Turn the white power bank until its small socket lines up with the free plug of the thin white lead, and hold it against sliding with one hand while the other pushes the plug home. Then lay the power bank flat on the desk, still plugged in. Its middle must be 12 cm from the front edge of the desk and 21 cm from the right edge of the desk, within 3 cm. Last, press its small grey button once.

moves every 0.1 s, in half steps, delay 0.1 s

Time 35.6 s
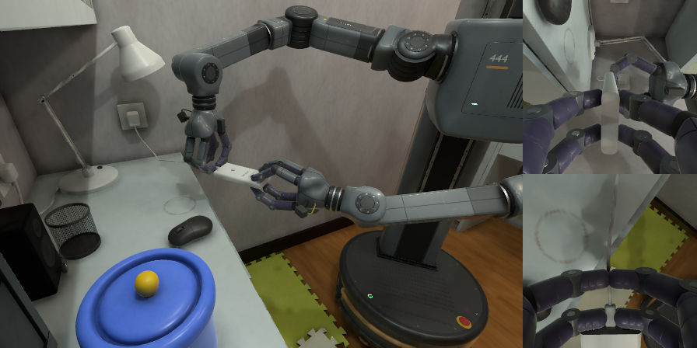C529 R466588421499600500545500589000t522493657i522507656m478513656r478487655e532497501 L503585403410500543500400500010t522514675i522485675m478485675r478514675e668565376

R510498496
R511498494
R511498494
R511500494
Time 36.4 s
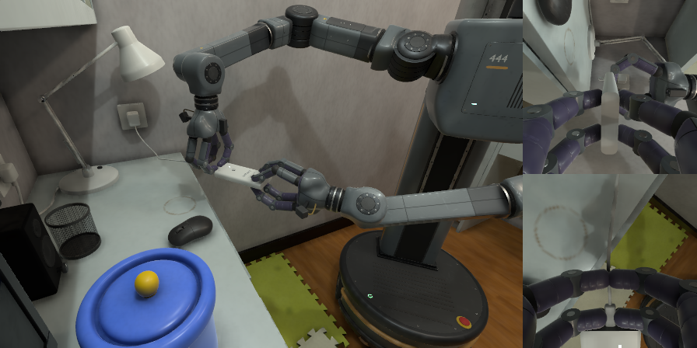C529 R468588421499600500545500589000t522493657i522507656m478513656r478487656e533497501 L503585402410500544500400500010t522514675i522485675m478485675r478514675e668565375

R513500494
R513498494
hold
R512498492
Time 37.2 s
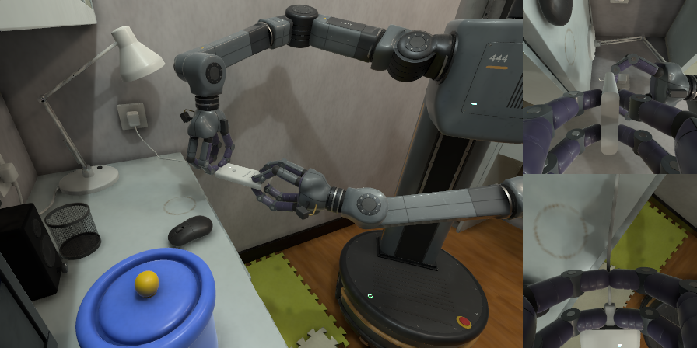C529 R468588421499600500545500589000t522493657i522507656m478512655r478487656e533497502 L503585402410500544500400500010t522514675i522485675m478485675r478514675e669565375

hold
R506500496
R500500500
R495500502i500473479
R492500503
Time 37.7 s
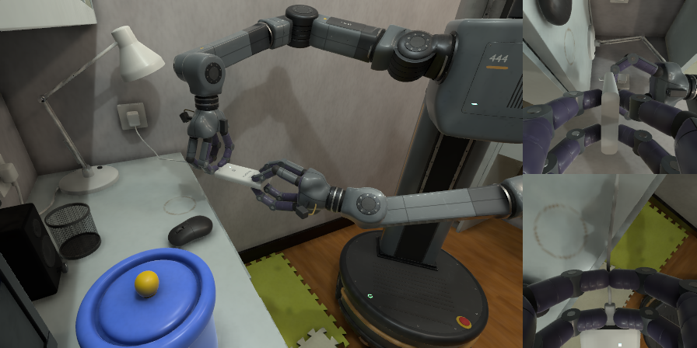C529 R468588421500600500545500589000t522493657i522507656m478512656r478487656e533497501 L503585403410500544500400500010t522514675i522485675m478485675r478514675e668565376

hold
hold
hold
Rt500515489i500476483m500478485r500523485
R500498500t500507499i500487496m500483495r500518495
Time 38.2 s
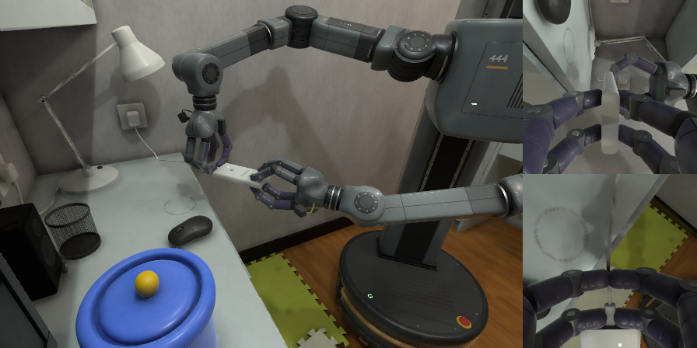C529 R467588421500600500545500589000t522493657i522507656m478513656r478487656e532497501 L502585403410500543500400500010t522514675i522485675m478485675r478514675e668565376

Rt500483516i500512517m500511517r500489517
Rt500443523i500556524m500551524r500449524
Rt500434518i500574517m500563518r500432517
Rt500445504i500565503m500555505r500440504
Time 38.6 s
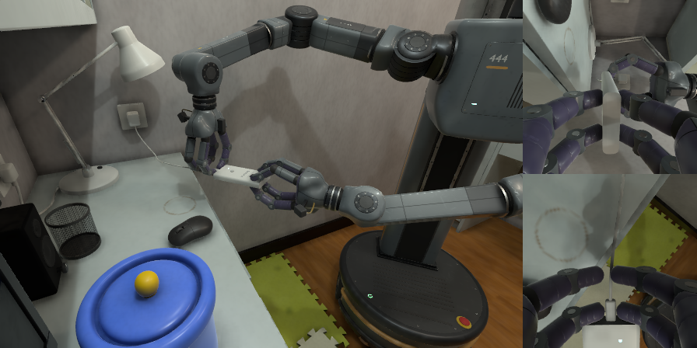C529 R466588421500600500545500589059t522458679i522536679m478540678r478461678e532497501 L502585403410501543499400500010t522514675i522485675m478485675r478515675e668565376

Rt500470495i500536494m500529496r500466495
Rt500484496m500518496 Lt500472485m500540477
Ri500506498
Rt500498499
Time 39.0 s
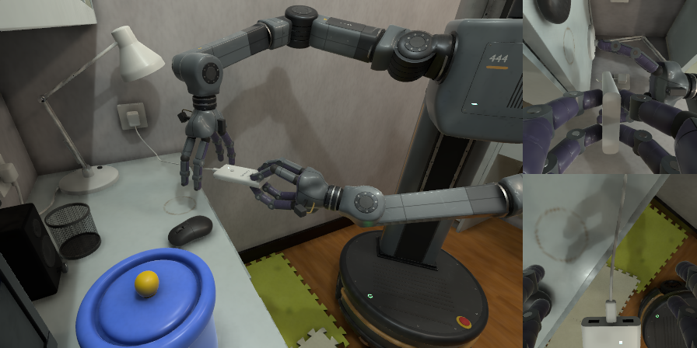C529 R467588421500600500545500589151t522414676i522586676m478584677r478414676e532497501 L502585403410501543499400500010t522515675i522485675m478485675r478515675e667565376

Rt500502500i500498500m500500499r500501500
R508496497503500503500t500516500i500489500m500490500r500510500
R518492492506500511500t500514500i500488500m500488500r500512500
R524490488507500514500i500489500m500489500r500511500
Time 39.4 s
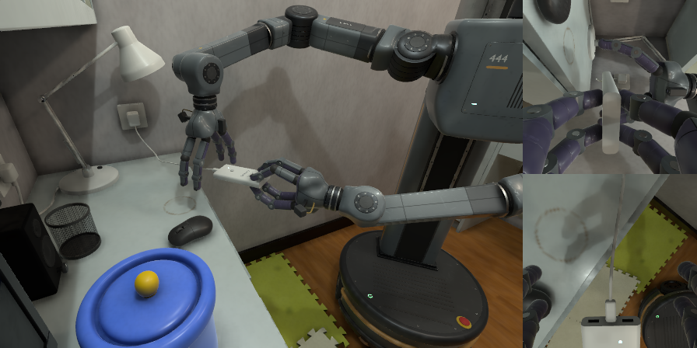C529 R468588421498600502545500589138t522422677i522580676m478581677r478419676e533496501 L502585403410501543499400500010t522515675i522485675m478485675r478515675e667565376

R525488486507500514500t500504500i500489500m500490500r500511500
R524492488507500514500t500503500i500489500m500490500r500511500
R523492490507500514500t500504500i500489500m500490500r500511500
R524492488507500514500t500506500i500489500m500490500r500511500
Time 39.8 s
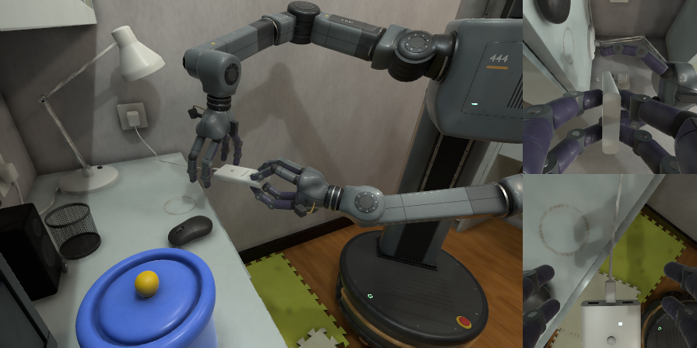C529 R472586418487599507545500589117t522430676i522566676m478568677r478433676e534493502 L502585403410500543500400500010t522515675i522485675m478485675r478515675e667565376

R524490488507500514500t500507500i500488500m500490500r500511500
R526490489507500514500t500508500i500488500m500490500r500511500
R524490488507500514500t500508500i500490500m500489500r500511500
R524492488508500512500t500508500i500495500m500490500r500505500
